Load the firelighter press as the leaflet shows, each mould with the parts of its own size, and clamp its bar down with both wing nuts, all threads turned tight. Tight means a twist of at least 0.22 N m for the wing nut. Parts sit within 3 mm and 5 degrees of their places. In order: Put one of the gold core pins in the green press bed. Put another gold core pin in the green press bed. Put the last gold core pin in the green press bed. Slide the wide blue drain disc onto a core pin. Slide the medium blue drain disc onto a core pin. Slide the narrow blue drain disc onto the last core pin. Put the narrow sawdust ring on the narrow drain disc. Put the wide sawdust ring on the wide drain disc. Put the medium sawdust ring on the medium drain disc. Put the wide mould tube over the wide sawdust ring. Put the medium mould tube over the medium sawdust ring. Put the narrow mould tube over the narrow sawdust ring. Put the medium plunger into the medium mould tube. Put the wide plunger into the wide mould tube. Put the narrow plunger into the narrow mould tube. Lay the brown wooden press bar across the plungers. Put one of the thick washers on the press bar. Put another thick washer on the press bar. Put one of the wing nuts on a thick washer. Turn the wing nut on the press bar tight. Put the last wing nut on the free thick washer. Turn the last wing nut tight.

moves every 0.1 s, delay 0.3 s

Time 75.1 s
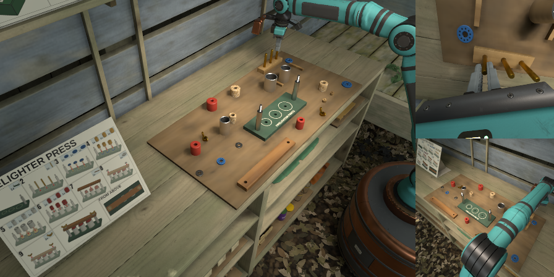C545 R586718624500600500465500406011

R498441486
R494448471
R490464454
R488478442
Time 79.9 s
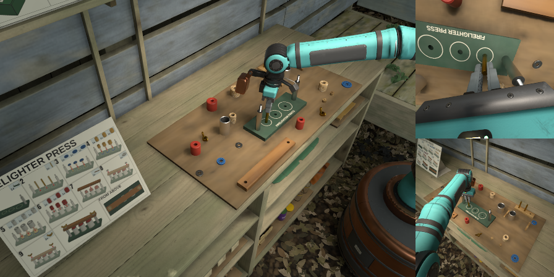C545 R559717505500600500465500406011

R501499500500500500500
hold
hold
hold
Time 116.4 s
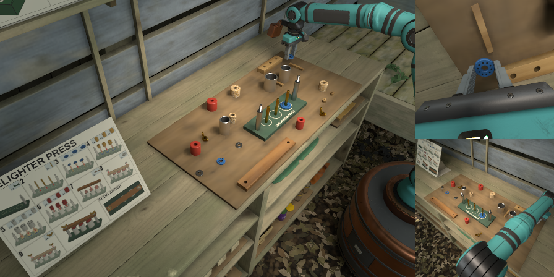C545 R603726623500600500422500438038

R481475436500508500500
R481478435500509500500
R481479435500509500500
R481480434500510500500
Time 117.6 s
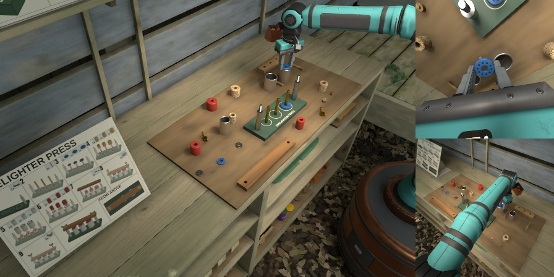C545 R581704557500600501405501468038

R480490434499509500500
R481492437499507501500
R483493442499506501500
R487497455499505500500
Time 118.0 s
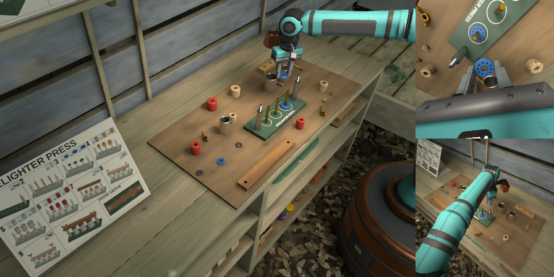C545 R574701534501600501402501478038

R491501469
R496502483500502500500
hold
hold
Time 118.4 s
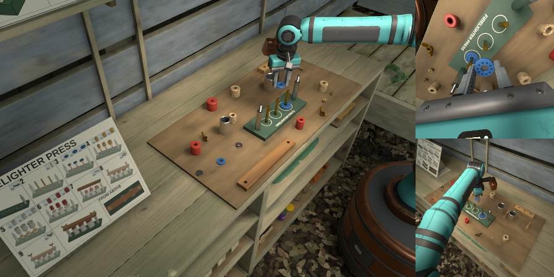C545 R570700520501600500401501483038

hold
hold
hold
hold
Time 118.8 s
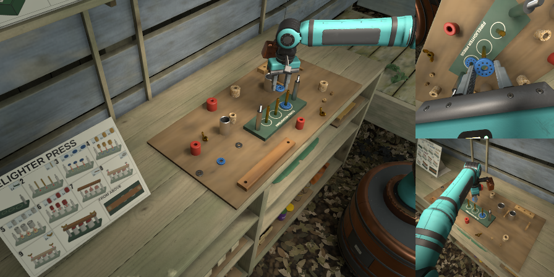C545 R570700518500600501401500484038

R501499501
hold
R501499501
R501499501
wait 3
R502508497
R503517495
R503524495
R502525496
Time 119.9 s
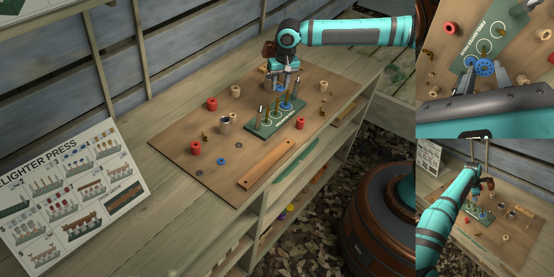C545 R570701519500600500401500484038

R502521498
R501517499
R501516500
R501518500
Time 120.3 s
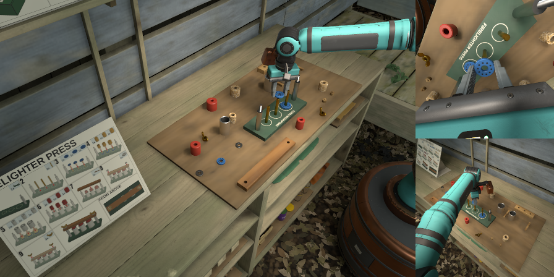C545 R570710517500600500401500484038

R501527500
R501534500
R500539500
R501538500
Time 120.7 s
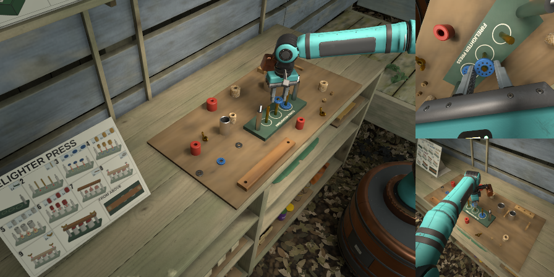C545 R570716517500600500401500484038

R501531500
R501522500
R501511500
hold
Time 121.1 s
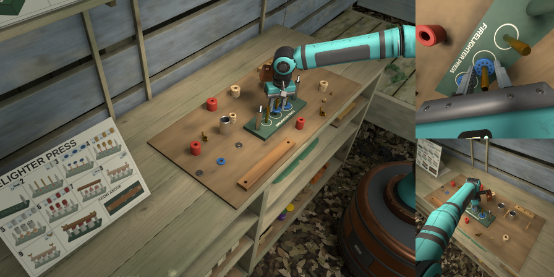C545 R570729517500600500401500484038

R501500500
hold
hold
R501500500500500500514
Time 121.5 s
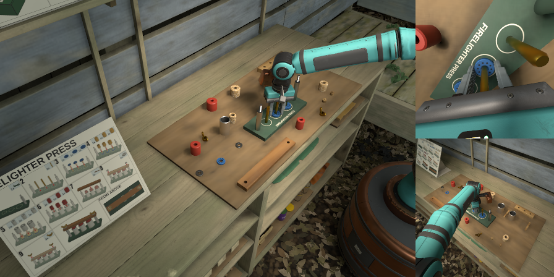C545 R570732517500600500401500484038

hold
hold
hold
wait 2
R501487500
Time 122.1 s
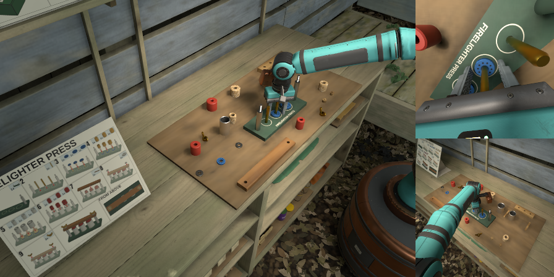C545 R570732517500600500401500484052

R500473500
R501453500
R501440499
R497432495500499500500
R491432489500498500500
R479441477500496500500
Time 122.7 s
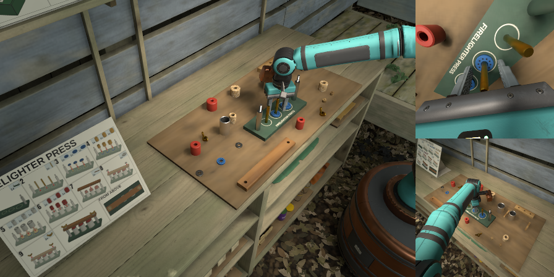C545 R570723517500600500401500484052

R469453466500496500500
R460469456500495500500
R455482451499495500493
R452493448499494500500
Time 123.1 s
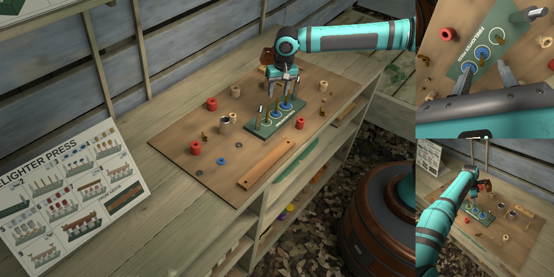C545 R566701513500600501402500481052

R451501447499494500500
R452508447500494500500
R453514448500495500500
R454519449499495500500
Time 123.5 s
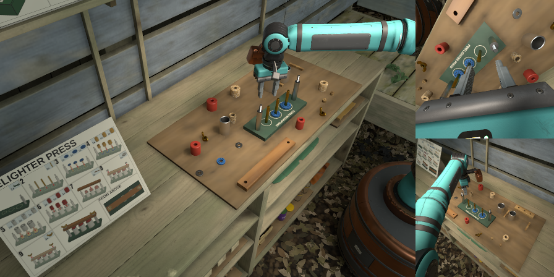C545 R550695497500600501403500475045

R455524450499495500500
R456528452499494501500
R458533454500494501500
R460538457500495501500
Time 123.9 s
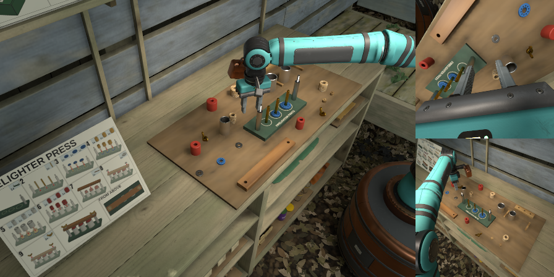C545 R534700479501600501405501469045

R464543460499496500500
R470547467499496500500
R477548475499496500500
R486541484
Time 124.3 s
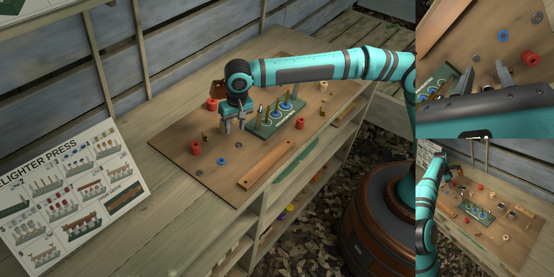C545 R519712464500600501407501463045

R493530491500498501500
R498517497
hold
hold
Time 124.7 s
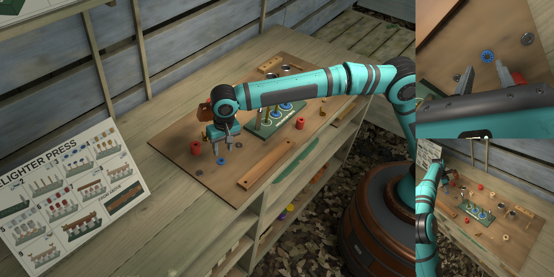C545 R511728455501600500409501459045

hold
hold
R501504500
R501510500
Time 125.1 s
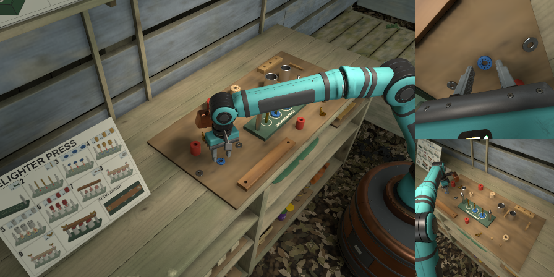C545 R511731455500600501409500459045

R501514500
R502513500
R502508500
hold
hold
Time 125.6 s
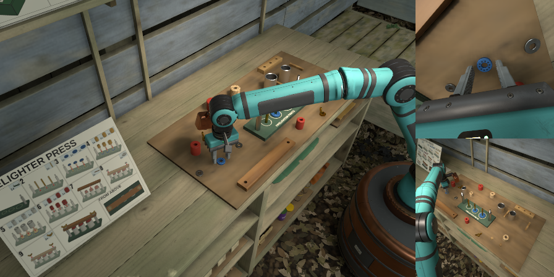C545 R511735455500600501409500459045

R501498500500500500477
hold
hold
hold
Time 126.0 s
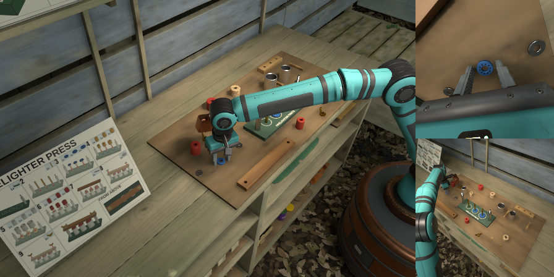C545 R511737455500600501409500459034

R501499501
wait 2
R502486501500501500500
R503473503500502500500
R509456509500504500500
R517447517500505500500
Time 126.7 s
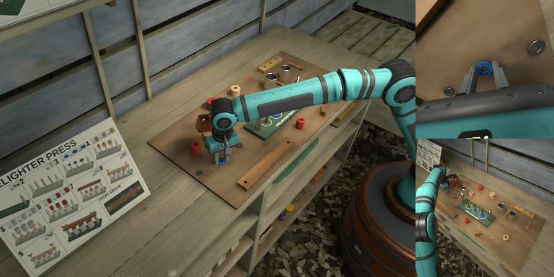C545 R511737455500600501409500459031

R526445526500507500500
R532447534500508500500
R537453539500509500500
R540458542500510500500
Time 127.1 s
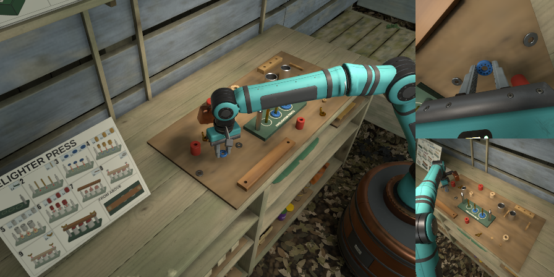C545 R515721459500600501407500464031

R543463544500510500500
R544467545500510500500
R545471547500510500500
R546474549500510500500
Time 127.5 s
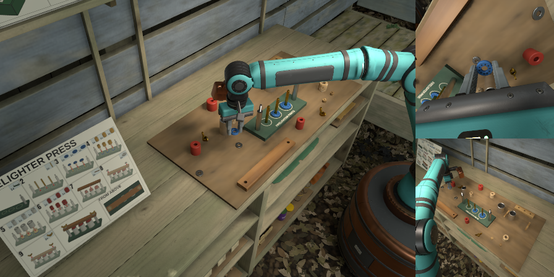C545 R528706473500600500403500475031

R547479550500510500500
R548484550501509499500
R545493547501508499500
R540502542501507500500
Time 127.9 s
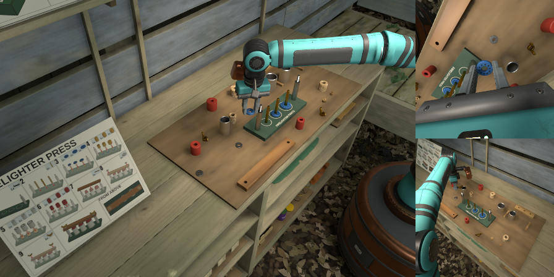C545 R541699487500600500401500485031

R530510531500505500500
R519514519500504500500
R509511509
hold
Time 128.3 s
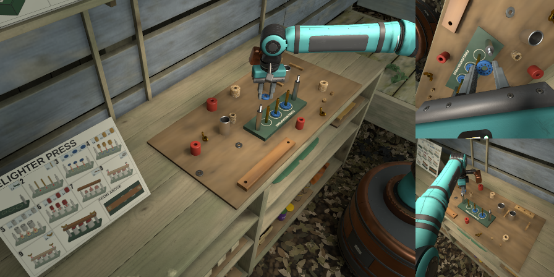C545 R557697503500600500400500495031

hold
hold
hold
R502508499
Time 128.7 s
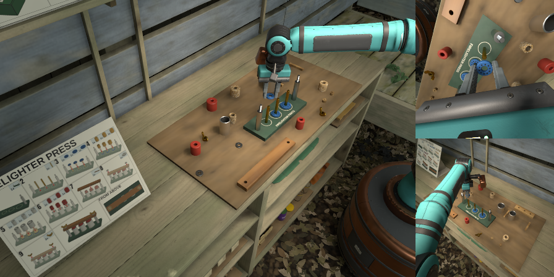C545 R559701506500600500400500497031

R502517498
R502524498
R501524499
R501520499
R501516500
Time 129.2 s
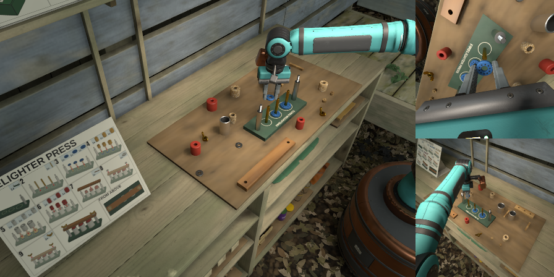C545 R559704505500600500400500497031

R501516500
R501519500
R501527500
R501534500
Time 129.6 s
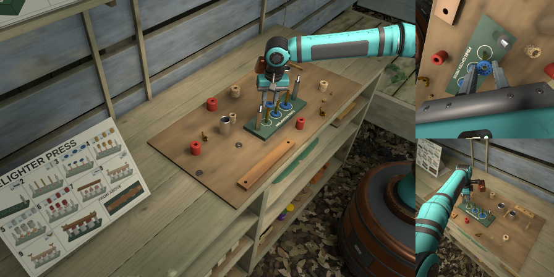C545 R559711505500600500400500497031

R501538501
R501537501
R501530501
R501522500
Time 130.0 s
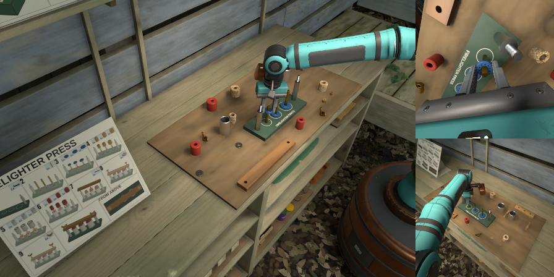C545 R559721505500600500400500497031

R501511500
R501505500
hold
hold
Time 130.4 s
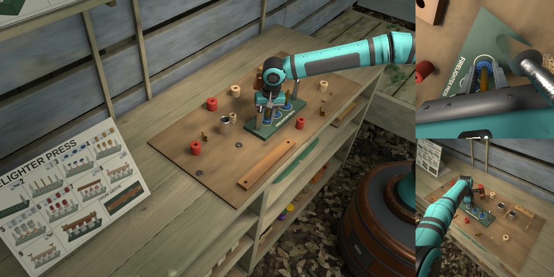C545 R559731505500600500400500497031

R501499500500500500514
hold
hold
hold
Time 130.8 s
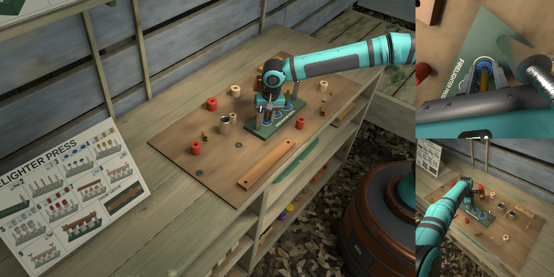C545 R559732505500600500400500497031

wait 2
R501488500
R501476500
R501459500
R501447500
R501438500
